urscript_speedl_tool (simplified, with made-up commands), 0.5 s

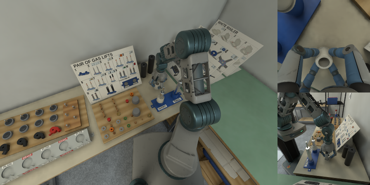R 146 751 566, 0 100 0, -33 0 95, 40, tips 0 -29 157, 31 0 157, 0 30 157, -28 0 157. Base. Head 1 57. Camera 788, 0 84 55, 100 0 0

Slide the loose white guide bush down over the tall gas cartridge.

speedl(in_tool([-0.001, -0.002, -0.096, 0.00, 0.00, 0.00]), a=5)
rq_move(215)
set_thumb([0.000, 0.000, 0.000])
set_index([0.000, 0.000, 0.000])
set_middle([0.000, 0.000, 0.000])
set_ring([0.000, 0.000, 0.000])
set_base([0.000, 0.000, 0.000])
set_head([0.00, 0.00])
